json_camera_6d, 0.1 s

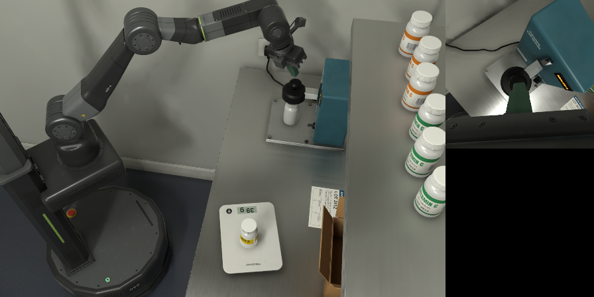R 227 -243 1447, 38 46 81, 71 41 -57, 0. Camera 1278, -3 -60 -80
{"arm": {"position": [0.227, -0.243, 1.447], "rotation": [0.590, -0.790, 0.169, 0.713, 0.412, -0.567], "gripper": 0.000}}

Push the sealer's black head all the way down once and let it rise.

{"arm": {"position": [0.236, -0.238, 1.458], "rotation": [0.628, -0.754, 0.194, 0.682, 0.412, -0.605], "gripper": 0.000}}
